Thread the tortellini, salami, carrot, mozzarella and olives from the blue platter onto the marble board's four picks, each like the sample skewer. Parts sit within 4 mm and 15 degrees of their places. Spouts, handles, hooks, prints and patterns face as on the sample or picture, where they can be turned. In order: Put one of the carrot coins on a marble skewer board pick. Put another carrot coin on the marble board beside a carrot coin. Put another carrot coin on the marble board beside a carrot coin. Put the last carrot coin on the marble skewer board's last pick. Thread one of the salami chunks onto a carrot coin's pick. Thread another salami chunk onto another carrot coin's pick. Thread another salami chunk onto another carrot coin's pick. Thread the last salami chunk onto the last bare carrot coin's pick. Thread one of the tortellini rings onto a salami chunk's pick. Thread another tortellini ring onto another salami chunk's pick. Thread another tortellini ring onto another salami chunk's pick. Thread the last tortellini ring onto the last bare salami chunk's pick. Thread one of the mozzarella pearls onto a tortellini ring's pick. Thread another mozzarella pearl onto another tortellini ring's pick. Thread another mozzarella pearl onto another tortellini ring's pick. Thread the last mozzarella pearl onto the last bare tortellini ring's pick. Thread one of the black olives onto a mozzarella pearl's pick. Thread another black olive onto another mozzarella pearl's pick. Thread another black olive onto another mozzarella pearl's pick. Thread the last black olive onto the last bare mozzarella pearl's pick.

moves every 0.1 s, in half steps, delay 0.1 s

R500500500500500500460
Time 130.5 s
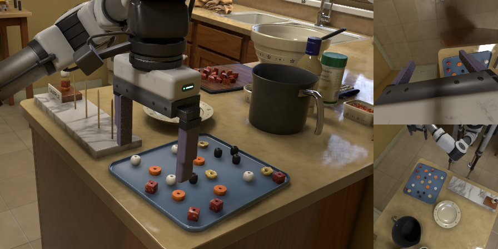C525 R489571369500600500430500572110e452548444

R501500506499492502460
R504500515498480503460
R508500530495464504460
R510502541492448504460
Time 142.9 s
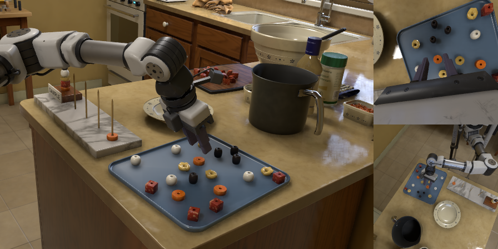C525 R511608453537589528561500421036e410570479

hold
hold
R500510500
R500522500e501516503
R500530500e499522504
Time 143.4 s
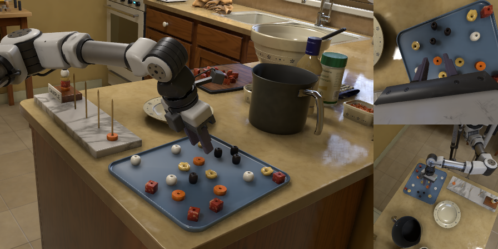C525 R512609453537588529561500420036e411570479

R500530500
R500524500
R498518499500500500464
R500510500
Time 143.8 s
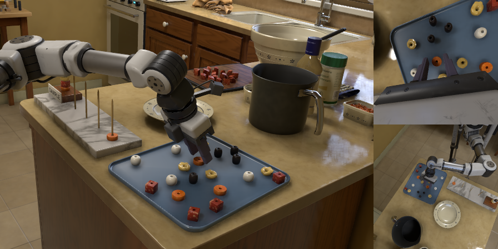C525 R512615453537588528561500421036e411574479

R500504500
hold
hold
hold
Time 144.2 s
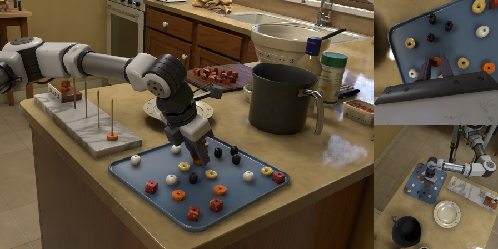C525 R512616453537588529561500421023e411574480

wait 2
R500484500
R497464501
R484444506
R465434515
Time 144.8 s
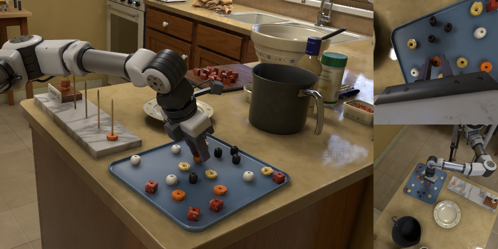C525 R512612453537588529561500420023e411573479

R444434525
R428442530
R421448533
R418452534
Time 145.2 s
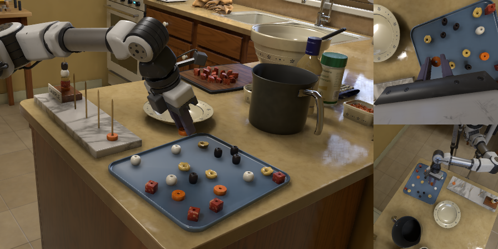C525 R500599458538588528561500420023e399567481

R416456534
R412462536e413508499
R411470538e410518496
R411476538e408522492
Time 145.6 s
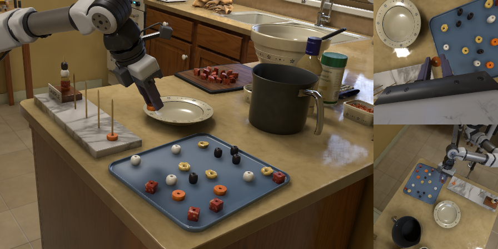C525 R482589465538588528560500420023e380566481

R408482538
R408488538
R410494535
R417496533
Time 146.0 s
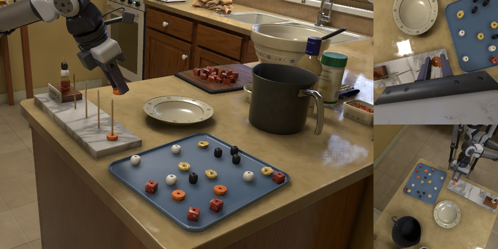C525 R462585473537588528560500420023e360572478

R436498526
R459500518
R482502509
hold
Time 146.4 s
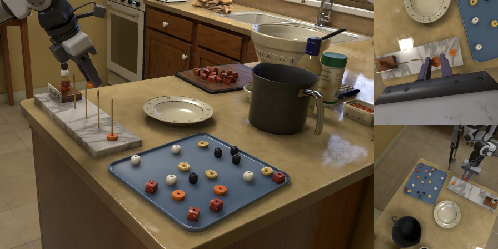C525 R448585479537588528560500420023e347577473

R500500500
hold
R502500501
R508502506
R515502510
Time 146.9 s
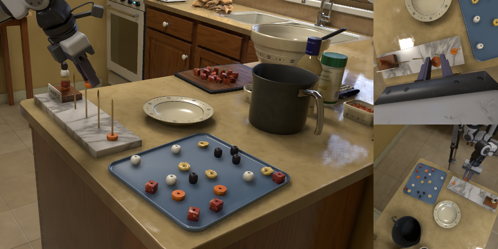C525 R447585479537588528561500420023e347577473

R518504512
R516508511
R510510507
R504508505501500498500
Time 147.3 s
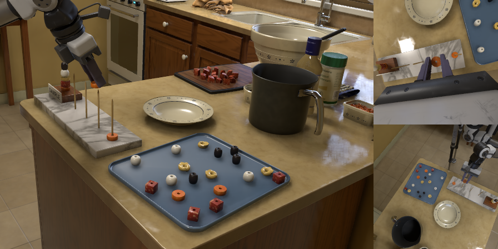C525 R450586481537589528561500420023e349577474

R502512501
R500520500
R500538500
R500556500
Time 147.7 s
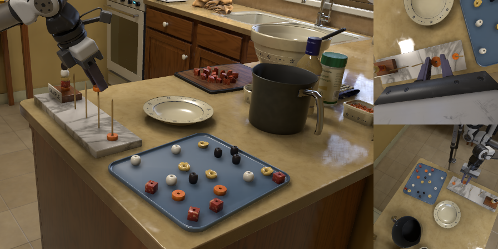C525 R451588482538588529560500420023e349578474

R500568500
R500572500
R500572500e495550497
R500572500e493550495
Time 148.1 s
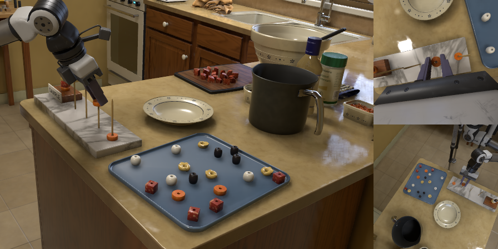C525 R451599482538588529561500420023e346585474

R500572500
R500568500
R500550500
R500532500498500503513
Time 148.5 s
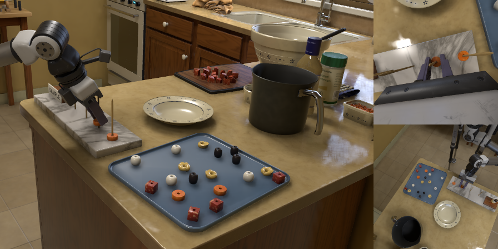C525 R451610483538588529561500420023e345594472

R500512500
R500502500
R500498500
hold
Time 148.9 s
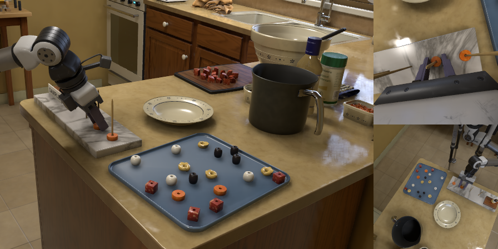C525 R451613483537588529561500420030e345594472

hold
hold
hold
hold
R495488494
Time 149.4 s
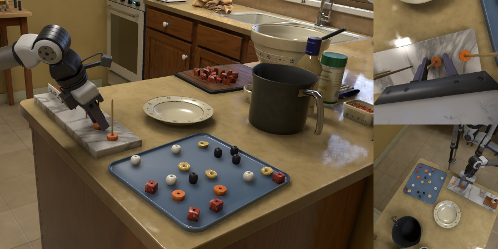C525 R451613483537588528561500420036e345594472

R489476485
R482466466
R485464448
R506470429
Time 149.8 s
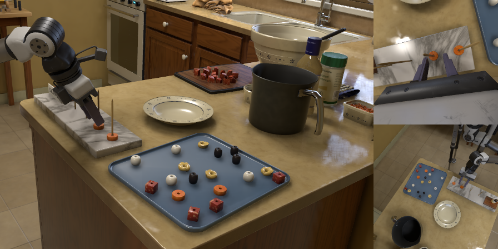C525 R448607477537588529561500421036e344591472

R528482417
R548496416
R559506422
R567510424
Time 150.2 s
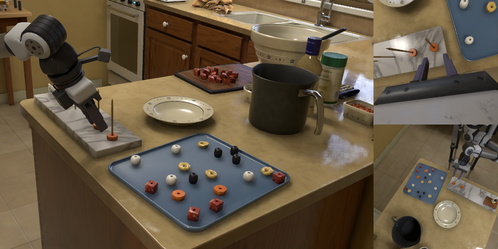C525 R455604460537588529561501421036e353583476

R570510427
R572510431
R574508432e619472511
R574508432
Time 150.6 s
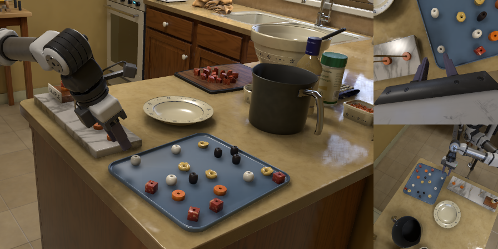C525 R471606445537588529561501421036e376574482

R574506432
R574504435
R576504436
R574504439
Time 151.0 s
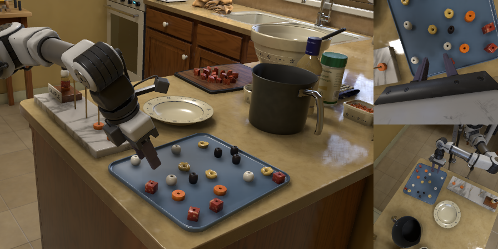C525 R487607430537588529561500421036e402568480

R567504444
R551502458
R534502472
R516500487
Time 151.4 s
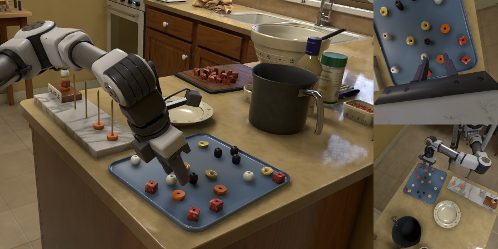C525 R500608419537588529561500421036e421564474

R505500496
hold
R500500500
R500502500
R500510500
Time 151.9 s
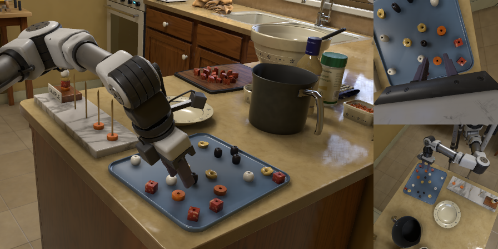C525 R501608418537588529561500421036e424564473

R500522500
R500530500
R500530500
R500524500
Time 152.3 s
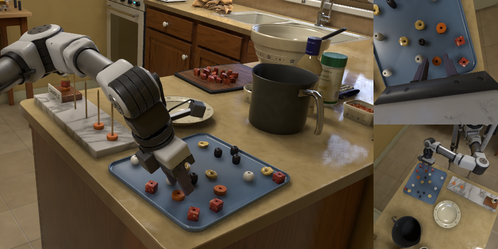C525 R501613418537588529561500421036e424565473

R498516499500500500464
R498510499
hold
R500502500
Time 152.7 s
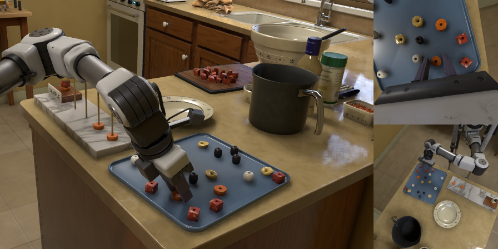C525 R501616418537588529561500421025e424567473

hold
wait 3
R500482500
R498462503e494492501
R486448520
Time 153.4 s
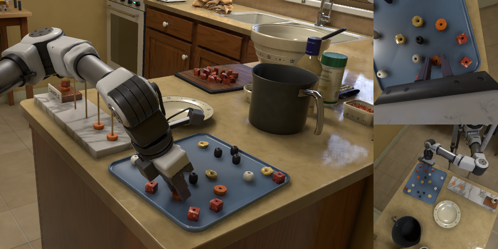C525 R501616418537588529561500421023e424567473

R471442536
R455440554
R445442566
R441446571
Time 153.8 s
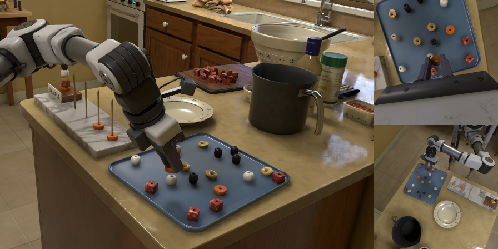C525 R495603425538588528561500420023e414564476

R438450572
R437454573
R435458577500500500500e390492502
R434464578e384492495
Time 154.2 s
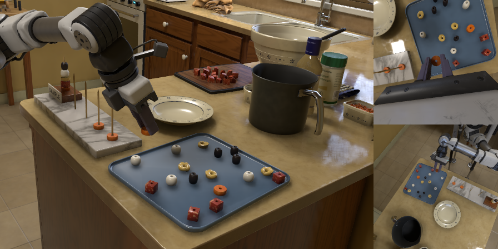C525 R483593439538588528560500420023e393564480

R434470578e397512494
R434478578e407532494
R433484580e412538490
R430488580e418538485
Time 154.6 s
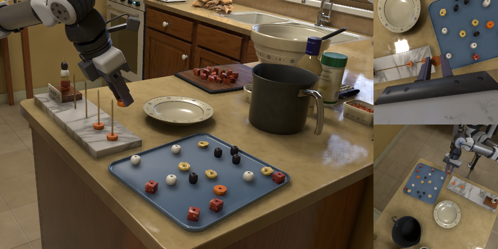C525 R467585458538588528560499420023e370566479

R429492582e411524475
R430498583e407512465
R430502580e419520466
R432506577
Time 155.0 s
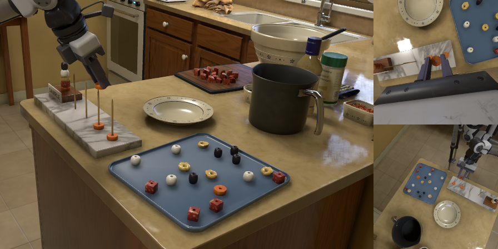C525 R452583475538588528560500420023e350572474

R437506573
R453506558
R469506537
R485504519
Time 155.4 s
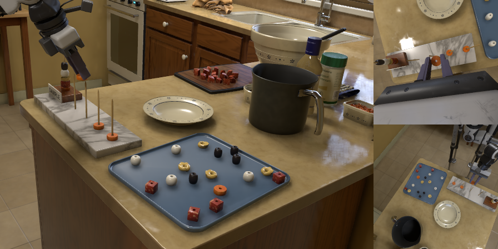C525 R439584490538588528560499420023e339579469

hold
hold
hold
R507502505
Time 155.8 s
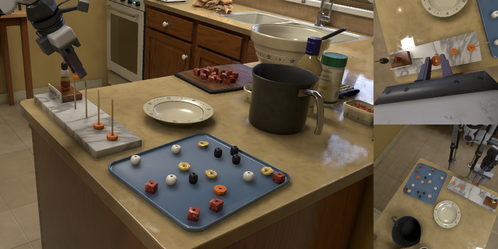C525 R437585493537588528560500420023e338580468

R513502509
R516504511
R516506511
R510508507
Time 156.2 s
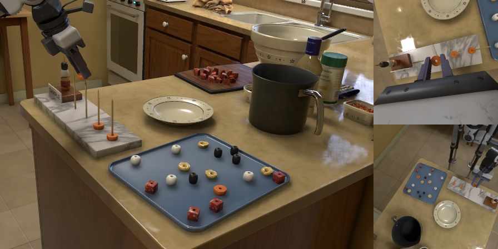C525 R440586495537588528560500420023e340580469

R503510502
R502514501
R500520500
R500536500
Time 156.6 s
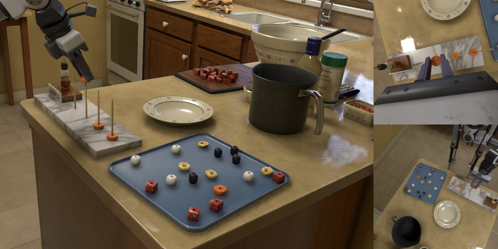C525 R441588496537588528560500420023e340581470

R500556500
R502570501
R502574501
R502572501
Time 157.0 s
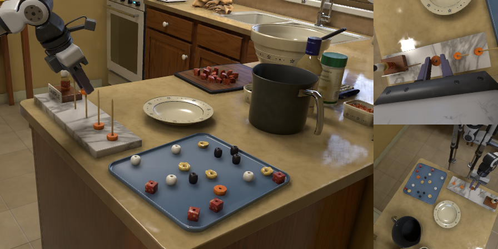C525 R440597496538588529561500420023e338586469

R502572501
R502572501
R502570501e494546491
R502554501
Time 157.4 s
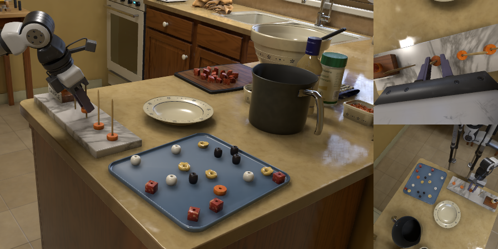C525 R440609496538588529560500420023e336594467

R502534501499500502513
R500512500
R500502500
R502498501
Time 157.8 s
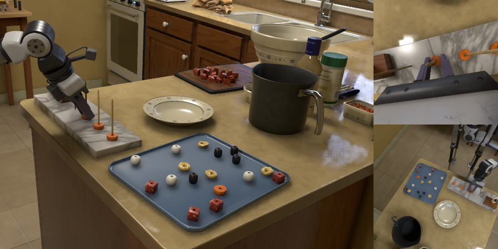C525 R440613496538588529560500420025e336597466

hold
hold
hold
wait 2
R492486494
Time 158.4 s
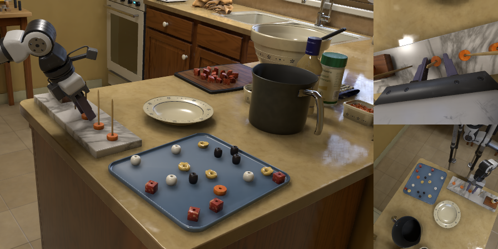C525 R440613496537588528560500420036e336597467

R487472484
R487460462
R495454441
R516458424
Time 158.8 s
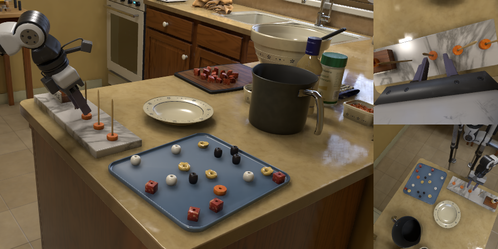C525 R438606490537588529561500420036e335594466

R539468415
R556480415
R566486419
R573490422
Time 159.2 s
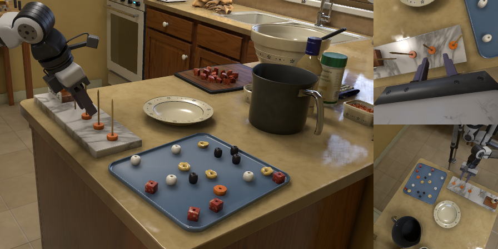C525 R447600472537588529561500420036e341584471

R577496427
R581500432
R584502434e613462527
R586506438
